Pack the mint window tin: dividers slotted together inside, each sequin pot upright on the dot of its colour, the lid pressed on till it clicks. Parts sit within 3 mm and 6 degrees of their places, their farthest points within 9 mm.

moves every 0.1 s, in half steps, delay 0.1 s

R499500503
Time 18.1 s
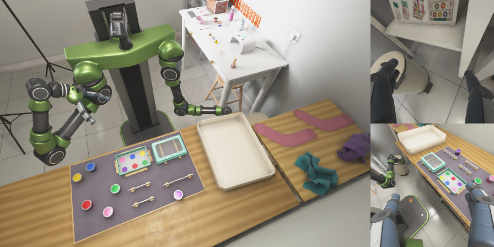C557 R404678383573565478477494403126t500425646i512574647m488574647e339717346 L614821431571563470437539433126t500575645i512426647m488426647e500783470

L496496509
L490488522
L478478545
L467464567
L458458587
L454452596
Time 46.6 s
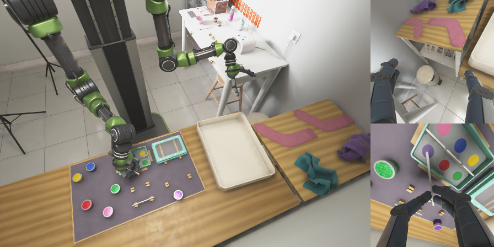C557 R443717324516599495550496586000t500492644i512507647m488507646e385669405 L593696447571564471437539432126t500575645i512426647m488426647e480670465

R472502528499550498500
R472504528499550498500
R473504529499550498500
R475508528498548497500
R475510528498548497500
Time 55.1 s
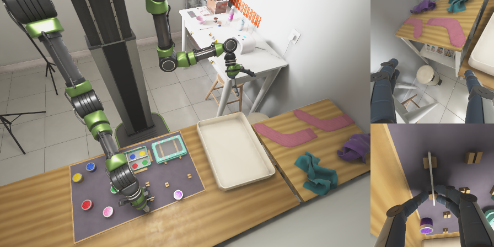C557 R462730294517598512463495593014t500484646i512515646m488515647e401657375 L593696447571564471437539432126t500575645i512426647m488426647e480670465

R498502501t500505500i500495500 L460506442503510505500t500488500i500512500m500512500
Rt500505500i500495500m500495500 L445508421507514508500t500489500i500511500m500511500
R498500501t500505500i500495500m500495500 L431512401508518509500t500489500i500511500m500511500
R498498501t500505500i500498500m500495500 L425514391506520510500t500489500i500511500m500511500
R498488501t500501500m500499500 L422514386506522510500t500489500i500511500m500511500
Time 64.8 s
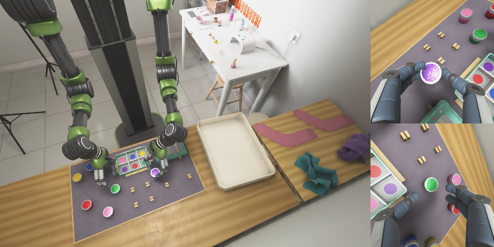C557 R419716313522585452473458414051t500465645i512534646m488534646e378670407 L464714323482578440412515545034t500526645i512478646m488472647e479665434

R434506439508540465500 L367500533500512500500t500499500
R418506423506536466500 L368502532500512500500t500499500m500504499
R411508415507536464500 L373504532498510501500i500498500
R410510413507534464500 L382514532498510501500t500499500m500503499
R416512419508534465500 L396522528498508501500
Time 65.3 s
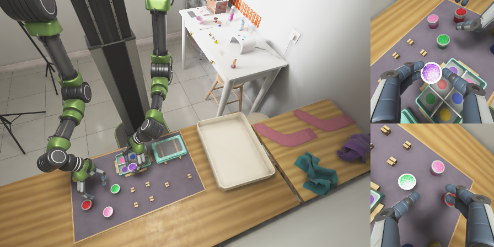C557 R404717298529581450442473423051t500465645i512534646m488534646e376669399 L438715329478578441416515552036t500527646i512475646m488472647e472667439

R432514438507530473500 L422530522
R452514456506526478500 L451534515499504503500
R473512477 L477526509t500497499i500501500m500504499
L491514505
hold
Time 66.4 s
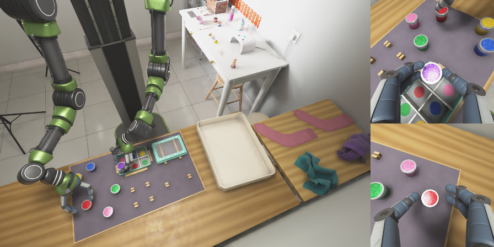C557 R394720288533579448428486432051t500465645i512534646m488534646e373667391 L427721332476578442417514554035t500527645i512477646m488472647e470667440

L502498503
R504496502
L502498503
hold
R502498503
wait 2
R502506503 L504506502
R503516505 L506512503
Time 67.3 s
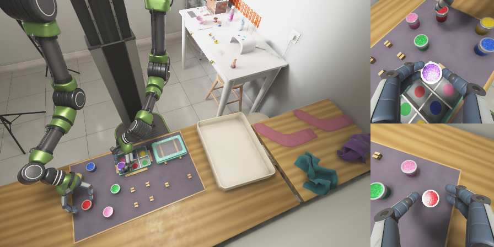C557 R394720288533579448428486432051t500465645i512534646m488534646e373667391 L427721332476578442417514554035t500527645i512477646m488472647e470667440

R504528507 L506520503502502499500
R504534507 L505524504
R503532505 L502526503
R502528503 L501524502499500498500
R501518502 L501516502
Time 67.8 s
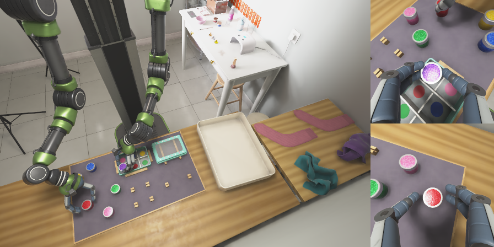C557 R395727289533579448428486432051t500465645i512534646m488534646e373667391 L428726332476578443418514555035t500527645i512477646m488472647e470666439

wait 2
Lt500497500m500506499
Li500501500
hold
Rt500505500i500495500m500495500 Lt500499500m500503500
R501500502 L499498503t500500499i500499500m500501500
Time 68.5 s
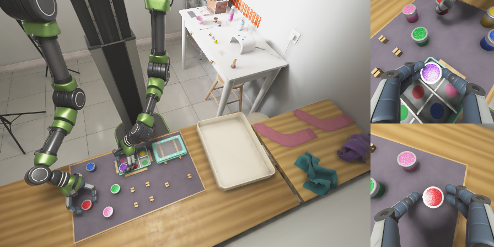C557 R395728289533579448428486432051t500465645i512534646m488534646e373667391 L428727332476578442418515555034t500526645i512477646m488472647e470666439

Lt500502500i500498500m500499500
Rt500504500i500496500m500495500 Lt500503500i500496500m500498500
Rt500502500i500499500m500499500 L501490502t500504500i500496500m500497499
Rt500505499i500496499m500496499 L501474502
R499490503t500508498i500494499m500494499 L505452504m500499500
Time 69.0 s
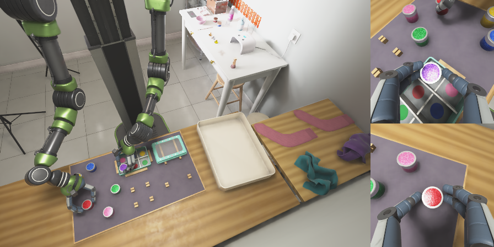C557 R395728289533579448428486432040t500471645i512528646m488528646e373667391 L428727332476578442418515555040t500529645i512474646m488469647e470667439

R502476503t500509498i500493499m500493499 L511430507i500497500m500501500
R507456508t500508498m500491498 L529420513501498497500
R515438519500496500500t500508499i500496500m500489498 L551422524500496493500t500501500i500497500
R532434535501492502500t500507499 L577436534500496488500
R550440554501486502500t500505499i500499500m500491498 L599454542501496486500
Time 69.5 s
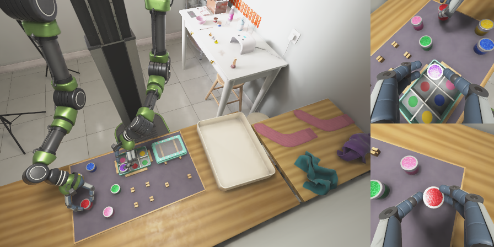C557 R396722290533579448428486432033t500475645i512521645m488529647e374667393 L433713334478579442417517554044t500531645i512470646m488469646e472668444

R566456570501480502500t500503499i500502500m500493498 L614472549502494483500
R580472586503476501500t500501500i500503501m500494499 L622486552502494480500
R588484592503472501500t500501500i500504501m500495499 L626494554501494478500t500500501
R591492597502470499500t500501500 L629498555501494478500
R595498600500470500500t500501500m500496500 L629498555501492478500
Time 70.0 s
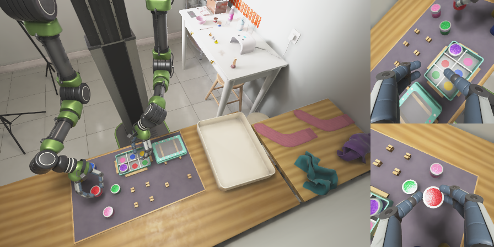C557 R410714305539580455439486422036t500473645i512523646m488529647e376669404 L456709343490581442418526551045t500531645i512470646m488469646e475670454

R594498603499470498500i500502500 L629498555502492480500
R595500600499470498500i500501500 L626498554502492480500
R591502597499470498500m500496499 L621498553502494480500
R588508592499472498500 L605500545502494483500
R580518586499474498500m500497499 L581500536501496486500
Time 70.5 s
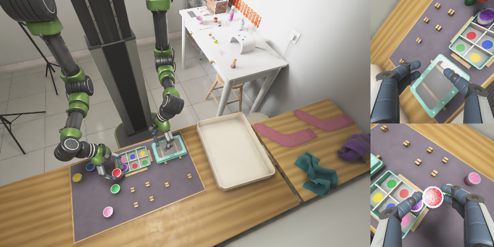C557 R430715325548580463456486411037t500473646i512525646m488528647e376670415 L482708354504582443420537548045t500531646i512470646m488469646e475670461

R564526571498480497500 L553500524
R544536548501486497500
R524532530501492497500m500496499
Rm500495499
Rt500503499
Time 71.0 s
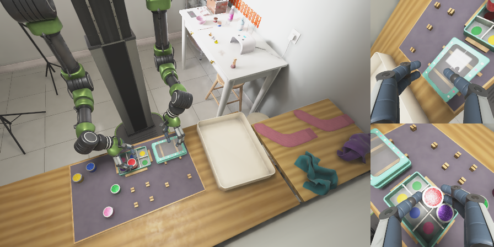C557 R440720336553579469466486407037t500473646i512525646m488528647e375670418 L491709358508582443421540547045t500531646i512470646m488469646e475670463

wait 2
Ri500499500
Rt500504499m500494499
Ri500498500 L501500502
hold
Rm500495499
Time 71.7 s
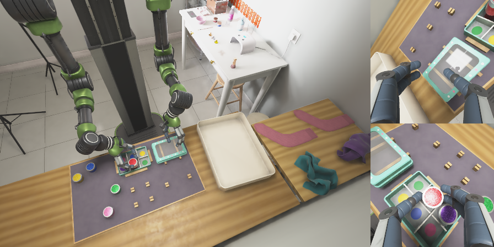C557 R441721337553579469467486407036t500473645i512523646m488528647e375670418 L491709358508582443421540547045t500531646i512470646m488469646e475670463

Rt500503500i500501500
Rt500502500m500496499
hold
Rt500501500i500501500m500497499
R498500501i500501500 L498498501
hold
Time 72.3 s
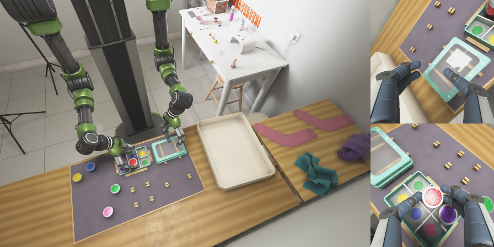C557 R441721337553579469467486407037t500472646i512524646m488528647e375670418 L491709358508582443421540547045t500531646i512470646m488469646e475670463

L498498501499500498500
Rt500503499m500496499
hold
Ri500499500
Rt500504499m500495499
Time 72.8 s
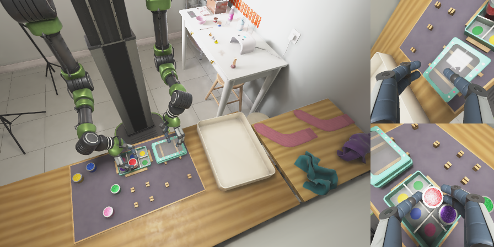C557 R440721336553579469467486407037t500473645i512525646m488528646e375670418 L491709358509582443422541547045t500531646i512470646m488469646e475670463

R501500502t500505499i500498499m500494499
R501506502
R499514503498500501500
R499520503t500503499m500495499
R500526504
R499526503i500501500
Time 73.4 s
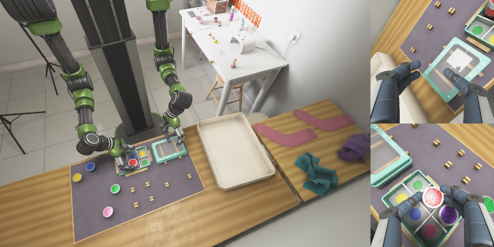C557 R441723337553579469467485407035t500473645i512523645m488528647e375670418 L491709358509582443422541547045t500531646i512470646m488469646e475670463

R499524503m500494499
Rt500505499i500499500m500493499
Rt500506499m500492499
Ri500498500
Rt500505499m500493499
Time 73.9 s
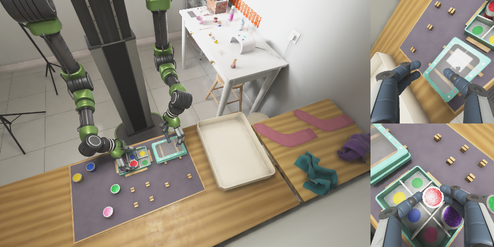C557 R441727337553579469467485407035t500474645i512523645m488528647e375670418 L491709358509582443422541547045t500531646i512470646m488469646e475670463

Rt500503500i500501501m500494499
Rt500502500m500495499
Rt500501500i500501500m500497500 L498500501
Rt500501499i500499499m500499500
R501498502t500499499i500501499m500502500
Rt500498500i500503500m500503500
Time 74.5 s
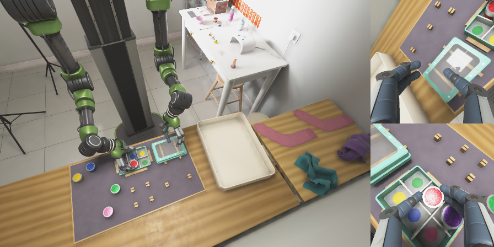C557 R441727337553579469467485407036t500473645i512522646m488529647e375670418 L491709358509582443422541547045t500531646i512470646m488469646e475670463

R500488500t500497500i500504500m500504500 L491500501501500502500t500504500i500496500m500497500
R498472501t500497500 L477500497
R497448499i500504500m500500499 L450502490500504504500
R494426497500502500500i500504501 L418504483500506507500
R483412487500504500500 L392508477502508511500
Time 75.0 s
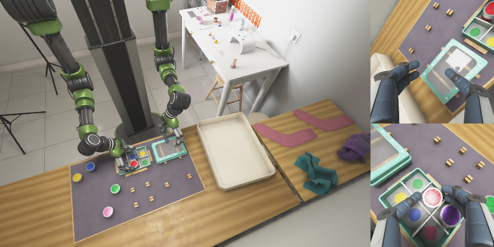C557 R441722337553579469467485407043t500469645i512527645m488532647e375670418 L487709357507582443421540547051t500535646i512466646m488467646e475670462

R465408472501508502500t500499500m500499500 L376510473501508513500
R445418453502512503500i500501500 L367510471501510513500
R425438435500516504500i500501500 L363510471501510513500
R411460422500520504500 L360510470501510513500
R399478413501522506500 L360510470499510514500
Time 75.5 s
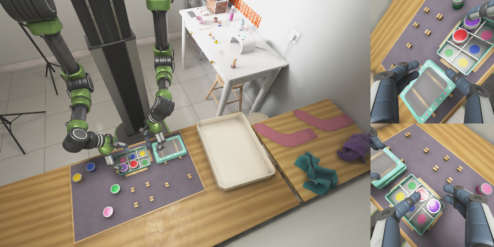C557 R431707328549580466461485409045t500469645i512530646m488531646e376670414 L461711351498583444421533552052t500535646i512466646m488467646e475670457

R394490409501524506500 L361512472499510514500
R390494406500524507500 L363512471499512514500
R390498406499524505500 L363512471499512514500
R390498406497524506500 L363510471499512514500
R390498406499524505500 L363510471499510514500
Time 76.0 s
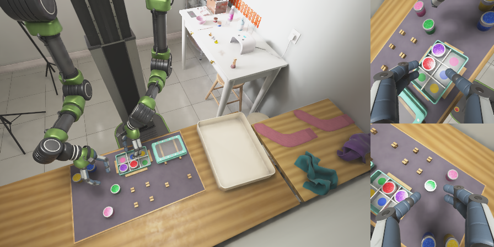C557 R410705309540582459447484417045t500469645i512530646m488531646e376669402 L433714344486582445423526558052t500535646i512466646m488467646e471669448

R392498405499524505500 L363510471499510514500
R393498407498524504500 L363510471499510514500
R398498411496524505500 L366510472499510514500
R409496423496522505500 L368512472499510514500
R428496440496518505500 L377514474498510513500
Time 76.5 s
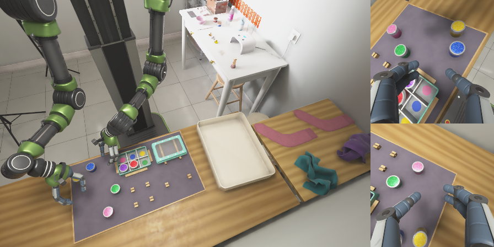C557 R388705290531582452435482427045t500469645i512530646m488531646e371666388 L405716337475580446425519563052t500535646i512466646m488467646e463665436

R453496463 L393516479499508510500
R476498482498506501500 L419516484498506508500
L448514491
hold
L491502501
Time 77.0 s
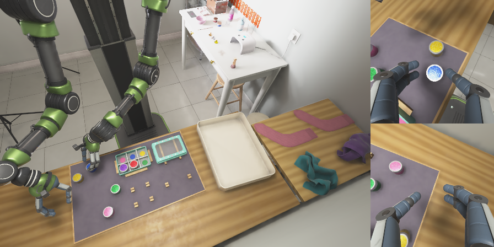C557 R380705283527582449430480431045t500469645i512530646m488531646e369664384 L387720333468578446426515566052t500535646i512466646m488467646e456661428

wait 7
R502496503 L502498503
hold
hold
hold
L505506504501500502500
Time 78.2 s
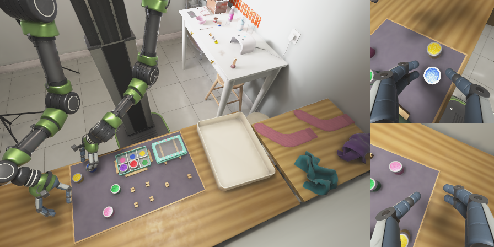C557 R380705283527582449430480431045t500469645i512530646m488531646e370664384 L386720333468578446426515566052t500535646i512466646m488467646e456661428

L505516504
L507528505
L505532504
L505532504
L502528503
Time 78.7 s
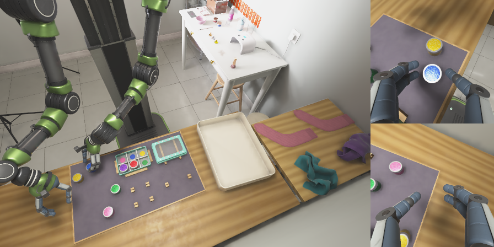C557 R380705283527582449430480431045t500469645i512530646m488531646e370664384 L387725333467578447426514566052t500535646i512466646m488467646e456660427

L502518503
hold
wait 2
L501500502t500496500i500504500m500504500
L501502502t500495500m500505500
Lt500495500i500505500
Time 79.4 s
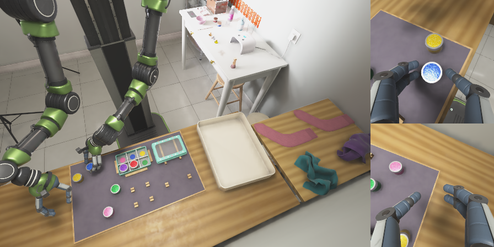C557 R380705283527582449430480431045t500469645i512530646m488531646e370664384 L387728333467578447426514566049t500534646i512467646m488468646e456660427

Lt500495500i500504500m500505500
Li500504500
L501496502t500497499i500501500m500502500
L501484502t500494498i500504499m500504499
L502468503t500491497i500505499m500506498
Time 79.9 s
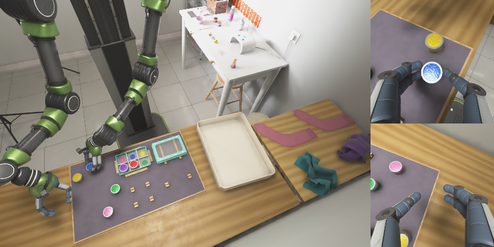C557 R380705283527582449430480431045t500469645i512530646m488531646e370664384 L387728333467578447426514566039t500528645i512472646m488472647e456660427

L511448507t500494499i500504500m500506499
L525436511500498500500t500495499i500503500m500507499
L550438519500494500500m500509498
L572448525500492500500m500509498
L593464534500490500500m500507499
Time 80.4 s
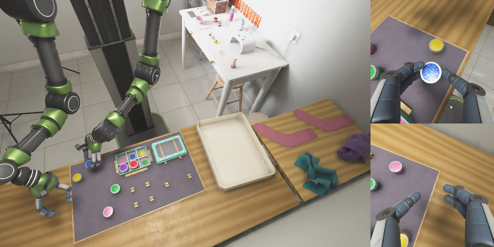C557 R380705283527582449430480431045t500469645i512530646m488531646e370664384 L392718335468578446425514565034t500526645i512477646m488472647e460663433

L608478539500488500500
L617488543500486500500t500497500
L622496543500486500500i500499500m500506499
L621500541499486498500t500498500i500498500
R501498502 L618506540499486498500t500498500m500504499
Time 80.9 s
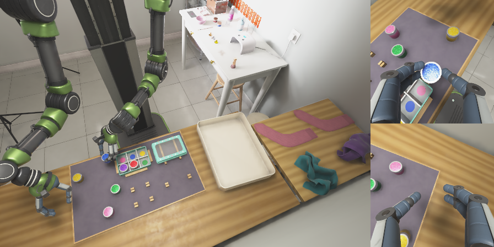C557 R380705283527582449430480431045t500469645i512530646m488531646e370664384 L414714342472578444420514558035t500526645i512477646m488472647e470668448

L608516539499488498500t500499500i500498501
L596526534500488500500
L571532526m500503499
L545534518i500499500
L522526510t500499500
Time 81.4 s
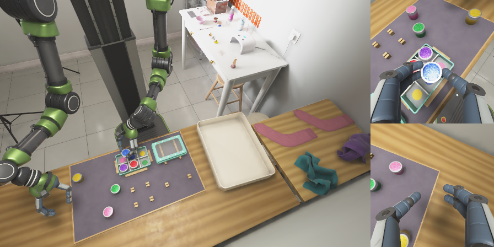C557 R380705283527582449430480431045t500469645i512530646m488531646e370664384 L433718349477578442416514552037t500527646i512474647m488472647e474670458

L510514506499498498500
Lt500498500m500504500
Lt500497499i500501499m500504499
Li500501500
hold
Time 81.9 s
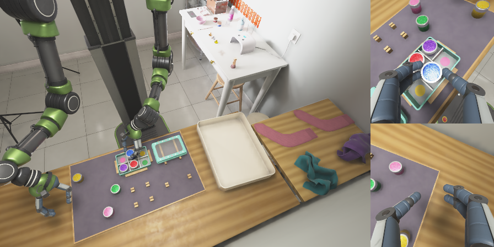C557 R380705283527582449430480431045t500469645i512530646m488531646e370664384 L435721349478578441415515551036t500527645i512474646m488472646e474670459

hold
L500506504t500496499i500501500m500506499
L501514506
L501522506
L502526503m500505499
L502526503499500503500t500497500
L501524502m500504500
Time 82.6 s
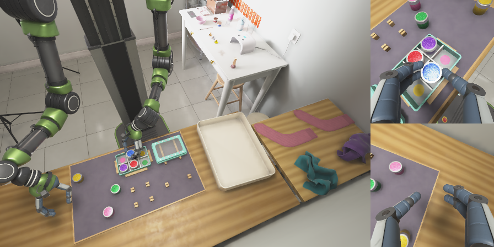C557 R380705283527582449430480431045t500469645i512530646m488531646e370664384 L435725350478578441415515551036t500527645i512475646m488473647e474670459

Lt500498500
Li500499500
Lm500504499
Lt500499500
Li500499500m500503499
hold
R508500502500504500500t500496500i500504500m500503500 Lt500499500m500502500
R518502503500508500500 L502500503t500501500m500501500
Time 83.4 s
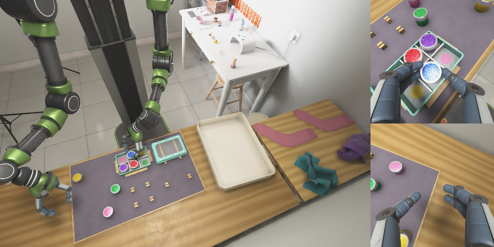C557 R380705283527582449430480431045t500468645i512530646m488531646e370664384 L435727350477577441415514551036t500526646i512474646m488471647e474670459

R536508502502518499500m500503500 Lt500502500i500499500m500499500
R556514500502528499500 Lt500503500i500497500m500497500
R573520499502538499500 L500492504t500504500i500496500m500496500
R585524499501542497500 L500476504t500504500i500497500
R591526501500546496500 L505454504t500505500m500499500
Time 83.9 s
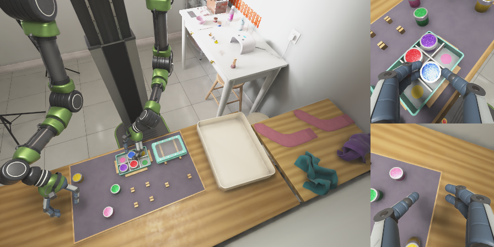C557 R389708282518583446420481443052t500465645i512534646m488533646e374666389 L435726350477578441415514551041t500528645i512471646m488468647e474670459

R592526500497546495500 L511430503m500501500
R592528500494546494500 L531420505502498499500
R592528500494546494500 L553420508m500502499
R590528499492544493500 L583436512503496498500
R588530500492544493500 L605456518503496498500
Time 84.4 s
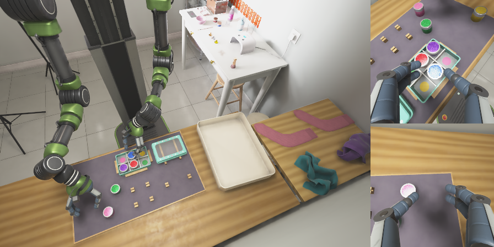C557 R407714282502581442405483472052t500465645i512534646m488534646e379668395 L441713350478578441415514551045t500532645i512470646m488469647e474670461

R577530501492538493500 L622474519503494498500
R563528501493530495500 L632488520503494498500
R540522502494518497500 L636494518505494497500
R522512501 L637498520505494497500
L634498519505494497500
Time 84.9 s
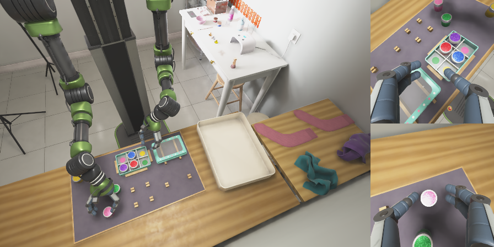C557 R420719281491578439401485495052t500465645i512534646m488534646e382668397 L466709354481580443413513548045t500532645i512470646m488470646e475670462

L629500520505494497500
L612500518505494497500
L589500513
L558498508
L531498505
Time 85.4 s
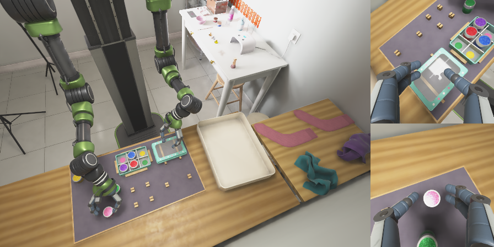C557 R421720281491578438401485495052t500465645i512534646m488534646e382668397 L489709357483582445412513546045t500532645i512470646m488470646e478670458

hold
L504500502
hold
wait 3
R498500501 L498498501
R497500499
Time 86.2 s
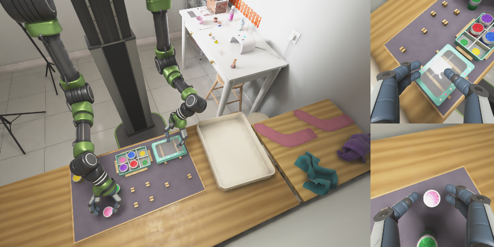C557 R421720281491578438401485495052t500465645i512534646m488534646e382668397 L491709358484582445412513545045t500532645i512470646m488470646e478670458

hold
L498500501
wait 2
R499508503500502500500
R498516501
R500528500
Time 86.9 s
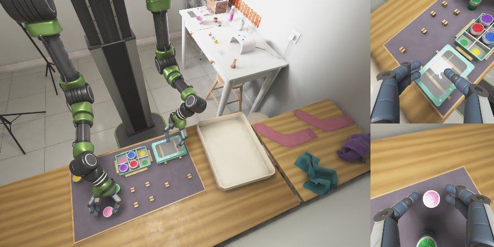C557 R420721281491578438401485496052t500465645i512534646m488534646e382668397 L491709357484582445412513545045t500532645i512470646m488470646e478670458

R500534500
R501534502499500498500
R499530503
R499518503
hold
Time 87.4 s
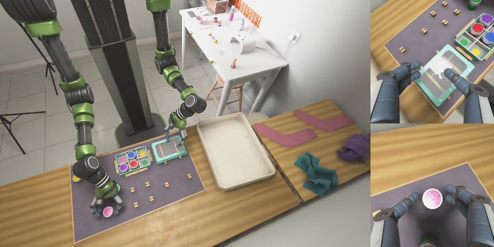C557 R420727281491578438401486496052t500465645i512534646m488534646e382668396 L491709357484582445412513545045t500532645i512470646m488470646e478670458

hold
hold
R499500503t500504500i500496500m500496500
R499502503i500495500m500495500
Rt500505500
Rt500504500i500496500m500495500
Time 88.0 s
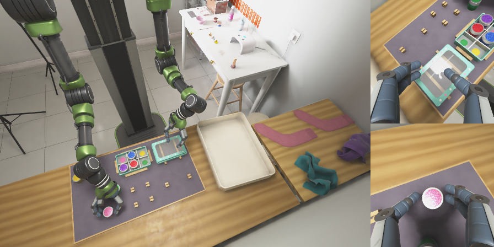C557 R420728281491578438401486496045t500468645i512530646m488530646e382668396 L491709357484582445412513545045t500532645i512470646m488470646e478670458

Rt500504500i500496500
R500496500t500502500i500498500m500498500
R500484500t500505499i500496499m500496499
R499468503t500509498i500494499m500493498
R501448513500502500500i500494499m500492498
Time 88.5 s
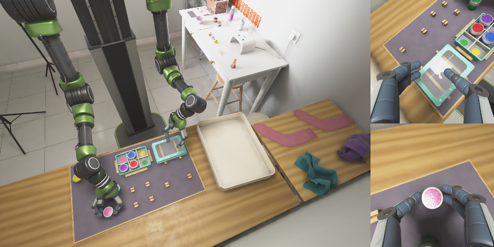C557 R420727281491578438401486496037t500472645i512526646m488527646e382668396 L491709357484582445412513545045t500532645i512470646m488470646e478670458

R501436530500504500500t500508498i500495499m500491498
R504436555500508500500i500496499m500490498
R503446581501512502500t500506499i500498500m500491499
R507464604503516501500t500504500i500500501m500492499
R506478619502520499500t500503500i500502501m500493499
